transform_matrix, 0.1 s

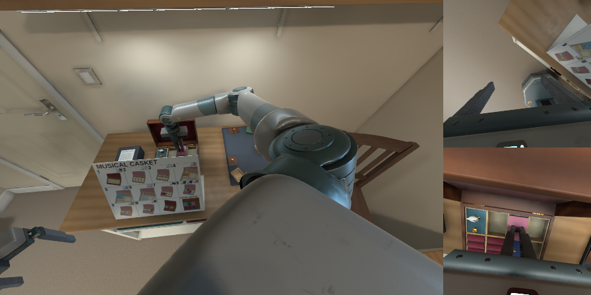R 633 -311 64, -1 0 -100, -70 -71 1, 13. L 530 288 190, 0 0 -100, 0 -100 0, 128. Base. Head -50 52. Camera 105 -59 769, 39 -47 -79, -77 -64 0
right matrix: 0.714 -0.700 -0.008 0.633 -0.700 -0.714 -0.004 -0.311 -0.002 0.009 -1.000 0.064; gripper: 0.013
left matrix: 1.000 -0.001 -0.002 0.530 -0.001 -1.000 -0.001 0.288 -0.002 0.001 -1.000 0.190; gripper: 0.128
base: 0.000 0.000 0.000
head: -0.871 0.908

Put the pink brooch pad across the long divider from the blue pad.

right matrix: 0.714 -0.700 -0.007 0.633 -0.700 -0.714 -0.004 -0.311 -0.002 0.008 -1.000 0.058; gripper: 0.000
left matrix: 1.000 -0.001 -0.001 0.529 -0.001 -1.000 -0.002 0.288 -0.001 0.002 -1.000 0.190
